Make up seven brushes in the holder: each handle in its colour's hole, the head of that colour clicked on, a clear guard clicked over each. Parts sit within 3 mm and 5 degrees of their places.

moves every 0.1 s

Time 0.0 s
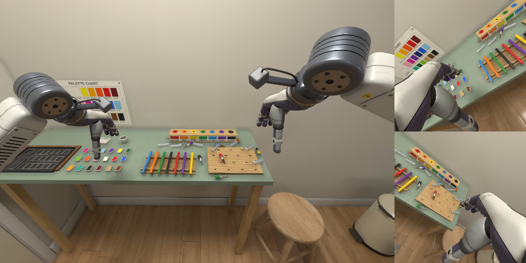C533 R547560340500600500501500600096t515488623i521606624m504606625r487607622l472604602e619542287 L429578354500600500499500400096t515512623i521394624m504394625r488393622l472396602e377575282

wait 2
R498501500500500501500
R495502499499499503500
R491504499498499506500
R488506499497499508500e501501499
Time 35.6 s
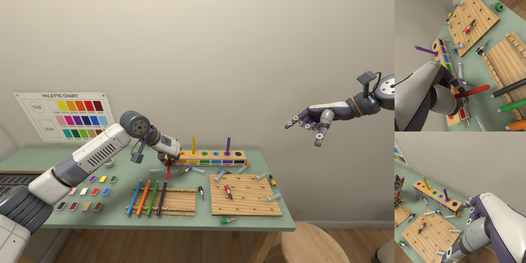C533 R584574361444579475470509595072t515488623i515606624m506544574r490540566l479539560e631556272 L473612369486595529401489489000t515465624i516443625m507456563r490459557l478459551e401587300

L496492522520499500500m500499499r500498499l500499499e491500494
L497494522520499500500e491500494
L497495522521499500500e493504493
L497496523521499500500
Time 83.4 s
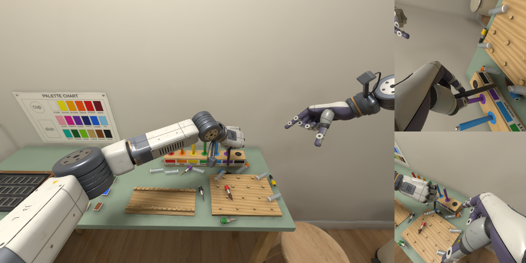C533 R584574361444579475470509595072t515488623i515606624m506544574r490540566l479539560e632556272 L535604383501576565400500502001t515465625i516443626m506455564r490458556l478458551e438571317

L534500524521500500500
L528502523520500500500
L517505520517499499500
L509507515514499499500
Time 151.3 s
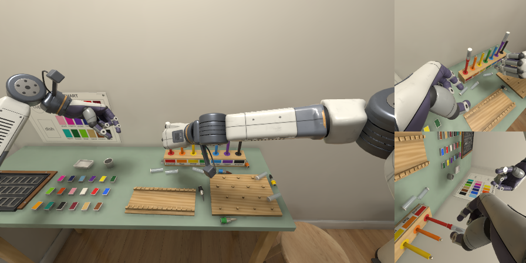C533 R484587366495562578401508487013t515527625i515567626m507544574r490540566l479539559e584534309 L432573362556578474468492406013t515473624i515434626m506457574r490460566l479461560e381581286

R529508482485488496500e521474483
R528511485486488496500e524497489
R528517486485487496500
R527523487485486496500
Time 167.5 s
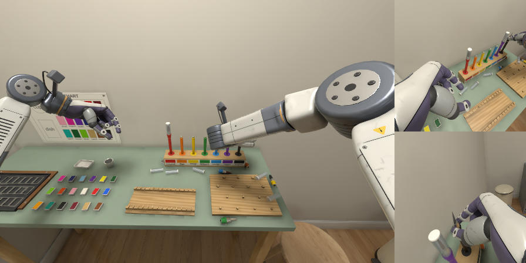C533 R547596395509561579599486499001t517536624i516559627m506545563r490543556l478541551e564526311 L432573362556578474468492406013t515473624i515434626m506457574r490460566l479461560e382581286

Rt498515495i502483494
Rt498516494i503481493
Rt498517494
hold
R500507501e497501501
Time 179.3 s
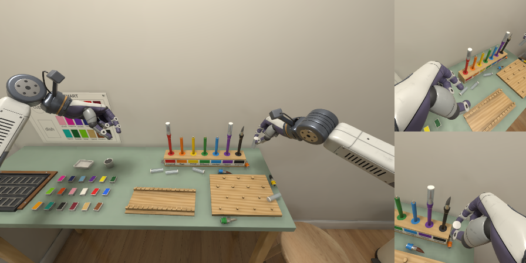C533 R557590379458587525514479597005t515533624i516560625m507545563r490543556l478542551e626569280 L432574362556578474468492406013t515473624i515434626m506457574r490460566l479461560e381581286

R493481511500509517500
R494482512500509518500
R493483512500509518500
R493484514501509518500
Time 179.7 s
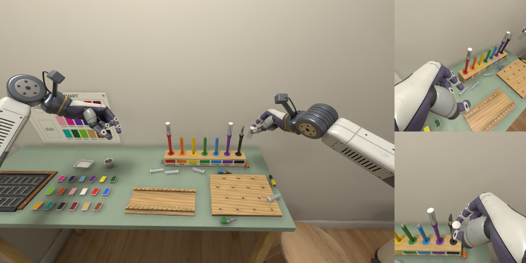C533 R553582384441574531531485594005t515533624i516560625m507545563r490543556l478542551e624571282 L432574362556578474468491406013t515473624i515434626m506457574r490460566l479461560e381581286

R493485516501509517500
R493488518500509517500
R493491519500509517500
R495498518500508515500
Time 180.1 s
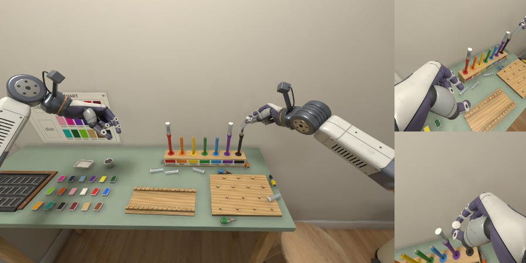C533 R550576391429558540546495589005t515533624i516560625m507545563r490543556l478542551e620575286 L432574362556578474468491406013t515473624i515434626m506457574r490460566l479461560e381581286

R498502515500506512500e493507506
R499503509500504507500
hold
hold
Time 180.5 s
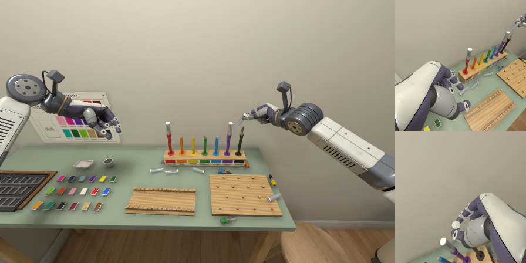C533 R549577396425550544551500586005t515533624i516560625m507545563r490543556l478542551e618576288 L432573362556578474468491406013t515473624i515434626m506457574r490460566l479461560e381581286

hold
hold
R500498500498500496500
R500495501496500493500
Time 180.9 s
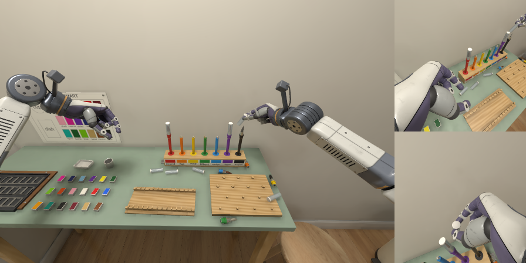C533 R549576396427553543551500586005t515533624i516560625m507545563r490543556l478542551e618576288 L432573362556578474468491406013t515473624i515434626m506457574r490460566l479461560e381581286

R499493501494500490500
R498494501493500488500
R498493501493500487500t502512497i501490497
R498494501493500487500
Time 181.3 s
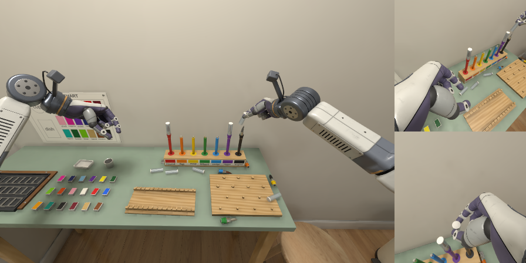C533 R549574396437568538551500586005t515533624i516560625m507545563r490543556l478542551e615570293 L432573362556578474468491406013t515473624i515434626m506457574r490460566l479461560e381581286

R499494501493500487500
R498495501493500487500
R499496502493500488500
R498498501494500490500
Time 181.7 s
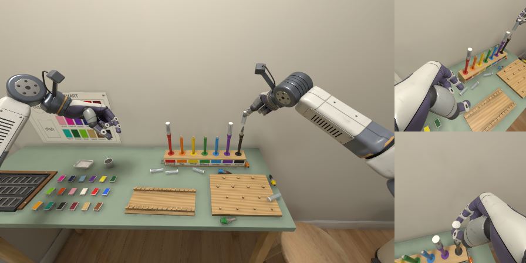C533 R549573396451582530551499586005t516533624i515561625m507545563r490543556l478542551e610564298 L432573362556578474468491406013t515473624i515434626m506457574r490460566l479461560e381581286

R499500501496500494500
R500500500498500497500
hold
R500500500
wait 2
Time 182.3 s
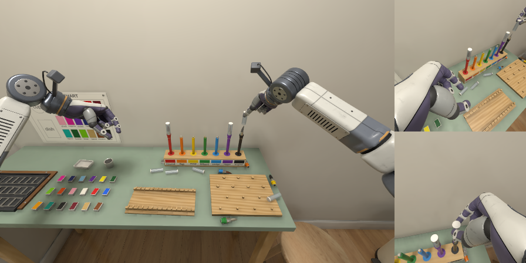C533 R549573396454584528551499586005t516533624i515561625m507545563r490543556l478542551e608562300 L432573362556578474468492406013t515473624i515434626m506457574r490460566l479461560e381581286

R499501499501500500500
R498502498502500499500
R498503498502500499500
R498504498
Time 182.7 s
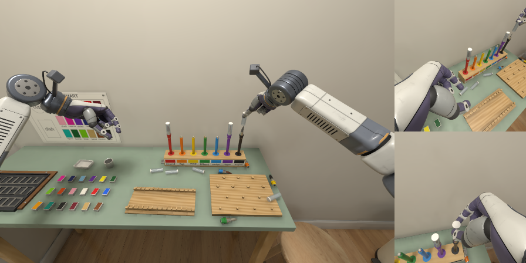C533 R548574396455584530551497586005t516533624i515561625m507545563r490543556l478542551e608563300 L432573362556578474468491406013t515473624i515434626m506457574r490460566l479461560e381581286

R500508499
R500513500e503504497
R501516501e503505497
R501516501e502505498
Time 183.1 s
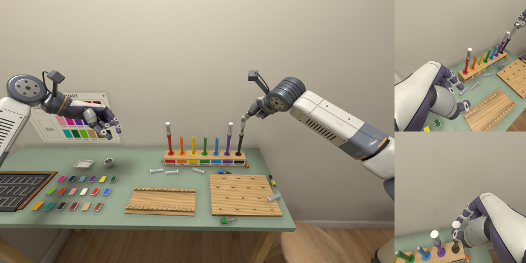C533 R548579396455584530551497586005t516533624i515561625m507545563r490543556l478542551e609564299 L432574362556578474468491406013t515473624i515434626m506457574r490460566l479461560e381581286

R501516501
R500513501
R500509500
hold
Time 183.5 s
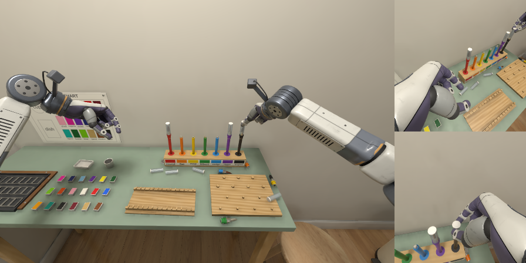C533 R548584396455584530551497586005t516533624i515561625m507545563r490543556l478542551e609567298 L432574362556578474468491406013t515473624i515434626m506457574r490460566l479461560e381581286

hold
hold
hold
R501502500t501513495i502487495
R501505501t502521492i504480492l500500501
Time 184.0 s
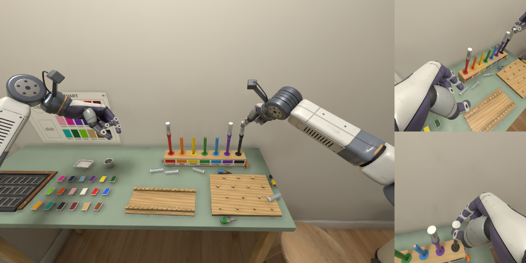C533 R549585396455584530551497586004t516533624i516560625m507545563r490543556l478542551e609567298 L432574362556578474468491406013t515473624i515434626m506457574r490460566l479461560e381581286

R501507501501500500500t502522491i504479491
R500507500501500499500
R500510500501500499500i502478491
R500513500501500499500
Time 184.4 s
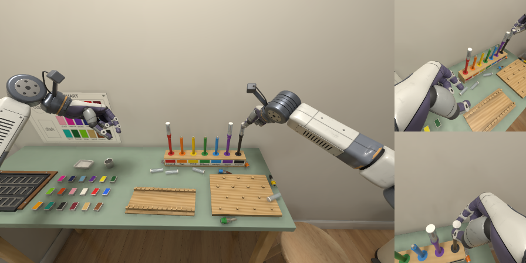C533 R549587396455584532551495586003t516534624i515560625m507545563r490543556l478542551e610568298 L432573362556578474468492406013t515473624i515434626m506457574r490460566l479461560e381581286

R500512500501500499500
hold
R500507501498500500500
R500503501497500500500
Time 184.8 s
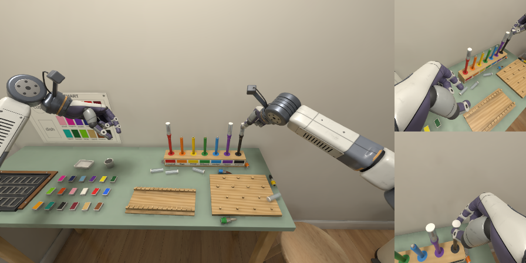C533 R549587396455583532551494586003t517534624i516560625m507545563r490543556l478542551e610569297 L432573362556578474468492406013t515473624i515434626m506457574r490460566l479461560e381581286

R500502501
hold
R500503501499500500500
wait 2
R500502500
R500501500t500516495i503483494
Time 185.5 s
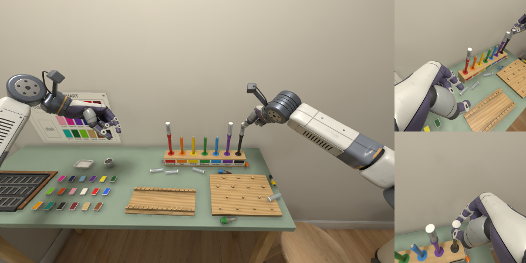C533 R549586396455584531551495586003t516534624i516560625m507545563r490543556l478542551e610568298 L432573362556578474468492406013t515473624i515434626m506457574r490460566l479461560e381581286

Rt500506498i501494498
Rt500499500i500501500
Rt500497500i499503500
Rt500495500i499505500
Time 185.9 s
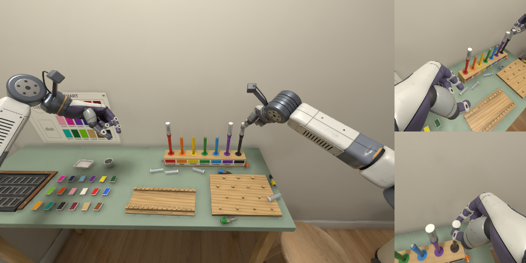C533 R549587396456584531551495586008t516531624i515563625m507545563r490543556l478542551e610568297 L432573362556578474468492406013t515473624i515434626m506457574r490460566l479461560e381581286

Rt500493500i500507500m500498503r500498503l501498503
Rt499494500i500505500m500497505r500497504l500499503
Rt499497500i500502500m500499507r500498506l501498505
R501499499500501500500t499501500m499501508r500499507l501498506
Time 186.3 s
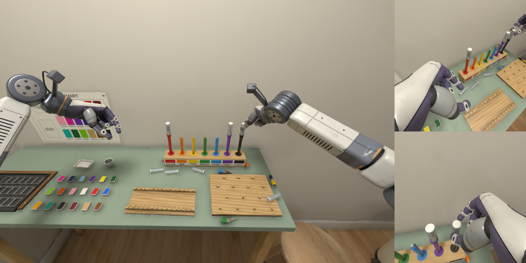C533 R549587396456584531551495586015t515525624i515569625m507543569r490540562l478540556e610568297 L432573362556578474468491406013t515473624i515434626m506457574r490460566l479461560e381581286

R506499495500503500500t500507499i501493499r500500505l501499504
R513500490500507501500t500502500i500497500r500500503l500500503
R520503482500512501500t501506499i501493499r500501500l500501500
R524507474499516501500t499497501i499501501m500500501r500500501l500500501e517501484
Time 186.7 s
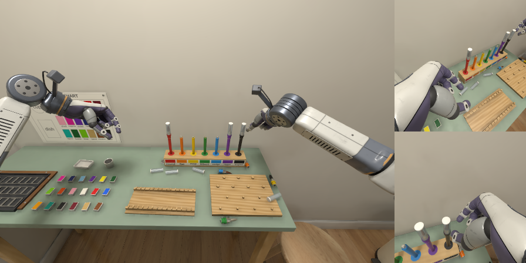C533 R555587391459584536561496579008t516531623i516563625m506544574r490541565l479539559e613569294 L432574362556578474468491406013t515473624i515434626m506457574r490460566l479461560e381581286

R521518467499518501500t499498501i499502500e518503482
R515530464499519501500
R506544471499519500500t500499500
R498551484499518500500
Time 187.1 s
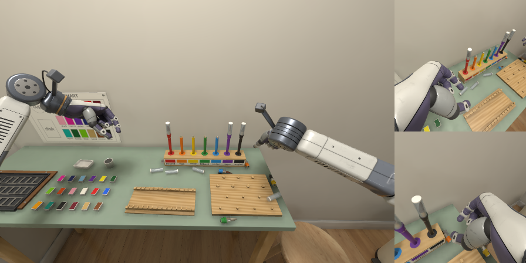C533 R560600379469584545580497560012t515528624i515566625m506544574r490540566l478539560e618573289 L432573362556578474468492406013t515473624i515434626m506457574r490460566l479461560e381581286

R493556499499518501500
R492554509499519501500e473525517
R494546515499519501500e469521519
R496536516500518501500e469518518
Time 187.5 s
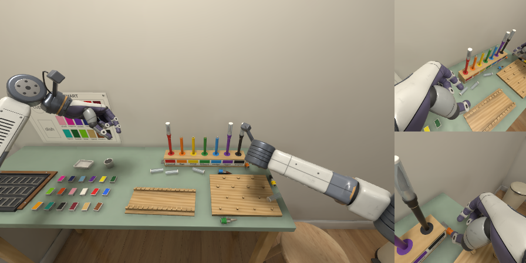C533 R558621382480584551593499537012t515527624i515566625m506544574r490540566l478539560e609583294 L432574362556578474468491406013t515473624i515434626m506457574r490460566l479461560e381581286

R497527514500516500500e472514516
R499518511499513500500
R499508506499508500500
hold
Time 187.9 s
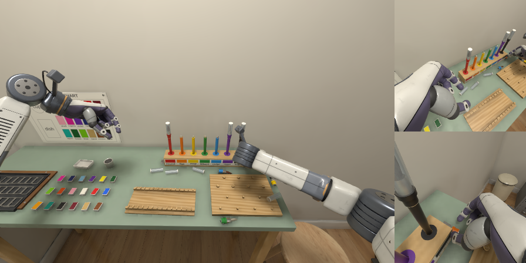C533 R558627386488584553598500522012t515527624i515566625m506544574r490540566l478539560e600587299 L432573362556578474468491406013t515473624i515434626m506457574r490460566l479461560e381581286

hold
R501500500
hold
R500504500
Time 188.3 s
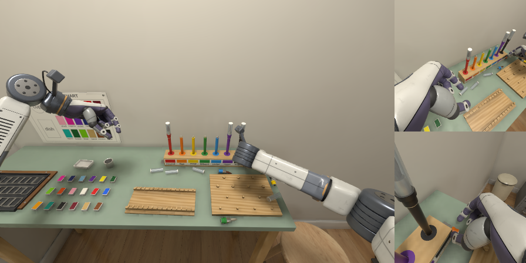C533 R558627386488584553598500522012t515527624i515566625m506544574r490540566l478539560e599587299 L432573362556578474468491406013t515473624i515434626m506457574r490460566l479461560e381581286

R500509500501500500500
R500514500502500501500
R500515501
R500514501
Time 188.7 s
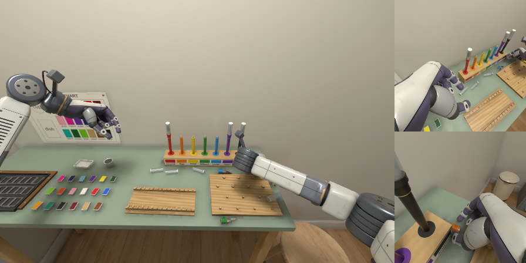C533 R558633387488583554598500522012t515527624i515566625m506544574r490540566l478539560e599590298 L432573362556578474468491406013t515473624i515434626m506457574r490460566l479461560e381581286

R499511500502499500500
R499507500t500505500i500497500
R500504500
Ri500496500
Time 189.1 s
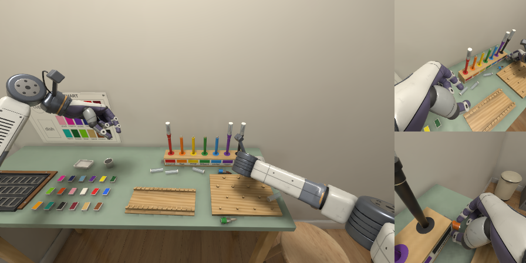C533 R558635387487582556597500523009t515530624i515563625m506544574r490540566l478539560e599591298 L432573362556578474468492406013t515473624i515434626m506457574r490460566l479461560e381581286

R501502500t500505500i500496500
Rt500505500i500496500
Rt500506500i501496501
Rt500507499i500501500
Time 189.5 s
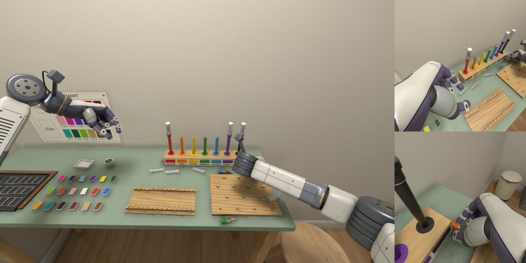C533 R558635387487582556597500523005t515532625i516560626m506544574r490540566l478539560e599591298 L432573362556578474468492406013t515473624i515434626m506457574r490460566l479461560e381581286

Rt500508499
R501500500t500508499
R502497497t500507498i501493499m500500499r500500499l500500499
R503490491t501508497i502487497m500500497r500500497l501500497
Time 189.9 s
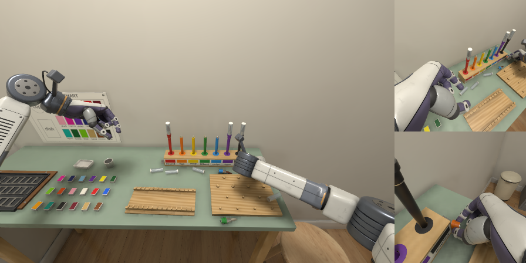C533 R558634385487582556597500523001t515536625i516561626m506544574r490540566l478539560e600591297 L432573362556578474468491406013t515473624i515434626m506457574r490460566l479461560e381581285

R503483483t501510496i502483495e513492495
R503479473498498499500t501511496i502486495m500500497r500500497l501501497e518489492
R503478464495495498500t501512496m500500497r500500497l501500497e523488488
R503480459493492498500i502488496m500500497r500500497l500500498e526488484
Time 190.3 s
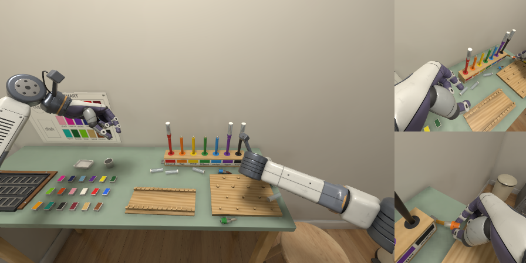C533 R559626373486584552596499527001t515535625i516558625m506544570r490540562l479539556e607588294 L432573362556578474468492406013t515473624i515434626m506457574r490460566l479461560e381581286

R502484456492490497500m500500497r500500497l500500498e525488483
R502492455491489497500e523491482
R501502455491489497500m500500497r500501497l500501498e519495482
R500512465491490497500e515498485
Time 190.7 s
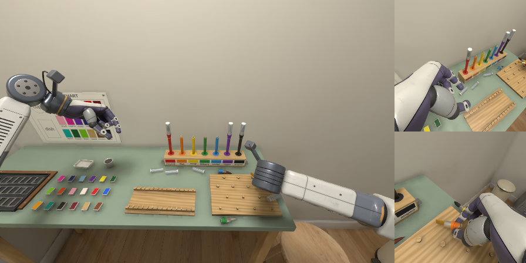C533 R560624355483590539591499541001t515535624i516559626m506544567r490541558l479540553e617584286 L432573362556578474468492406013t515473624i515434626m506457574r490460566l479461560e381581286

R499520480492490497500t502512496m500500497l500501498
R499522493494492498500m500500497r499501498l500501498
R500515499496496499500
R501508500
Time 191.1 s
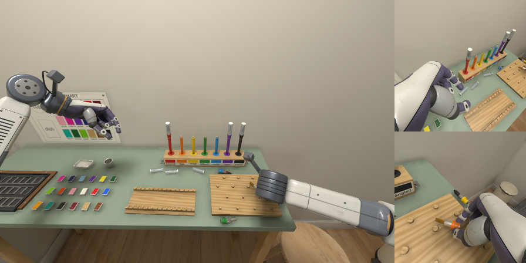C533 R560631351482594531587500549001t515535624i516559626m506544564r490541556l478541551e619585283 L432573362556578474468491406013t515473624i515434626m506457574r490460566l479461560e381581286

R500503500500500500500m500501499r500502499
hold
hold
hold
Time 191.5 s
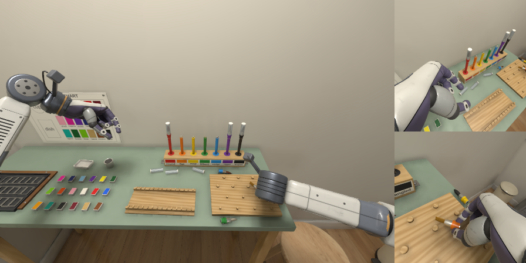C533 R560632351482593531587500549002t516535624i516559626m506545563r490543556l478541551e619585283 L432573362556578474468492406013t515473624i515434626m506457574r490460566l479461560e381581286

Rt500506498i501494498
Rt500499500i500499500
Rt500498500i500502500
Rt500496500i499504500
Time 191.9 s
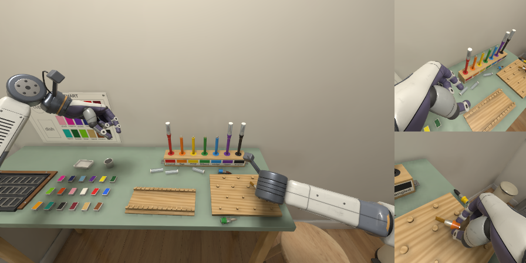C533 R560632351482593531587500549005t515533624i516561626m506545563r490543556l478541551e619585283 L432573362556578474468491406013t515473624i515434626m506457574r490460566l479461560e381581286

Rt500494500i499507500m500500502r500499502l500499501
Rm500498506r500496504l501497503
Ri500503500m500499504r500499505l501498505
Rm500499506r500499503
